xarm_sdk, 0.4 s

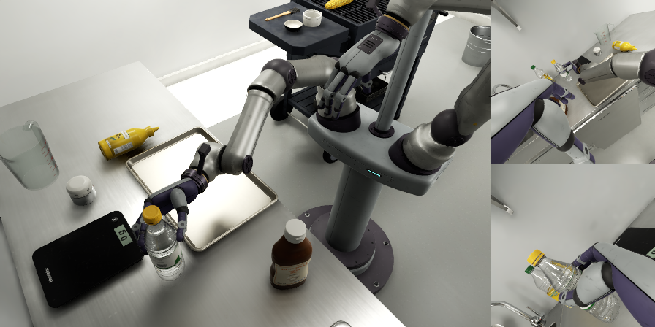R 858 -42 154, 58 81 0, 81 -58 0, 56, tips 21 24 140, 27 97 142, 5 96 143, -16 95 137. L 391 42 288, 0 0 -100, -97 23 0, 106, tips 17 12 136, 28 -115 137, 5 -116 138, -18 -116 134. Camera 1025 349 768, -49 -49 -72, -70 72 -1
right.set_servo_cartesian([857.8, -41.9, 154.0, 175.3, -89.8, 59.1])
right.set_gripper_position(451)
right.move_thumb(20.7, 24.0, 139.7)
right.move_index(26.6, 97.2, 141.6)
right.move_middle(5.5, 95.8, 143.0)
right.move_ring(-15.7, 95.0, 136.7)
left.set_servo_cartesian([390.6, 42.2, 287.5, 179.9, -0.1, -103.4])
left.set_gripper_position(850)
left.move_thumb(16.5, 12.1, 135.8)
left.move_index(28.4, -114.9, 137.3)
left.move_middle(5.5, -115.6, 137.8)
left.move_ring(-17.6, -116.1, 133.8)

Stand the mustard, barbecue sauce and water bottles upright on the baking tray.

right.set_servo_cartesian([781.4, -89.0, 181.2, 102.1, -89.5, 133.5])
right.set_gripper_position(333)
right.move_thumb(21.1, 45.8, 135.5)
right.move_index(25.8, 88.2, 142.2)
right.move_middle(5.5, 91.1, 142.7)
right.move_ring(-14.8, 86.7, 136.4)
left.set_servo_cartesian([390.2, 42.1, 287.7, 180.0, 0.0, -103.4])
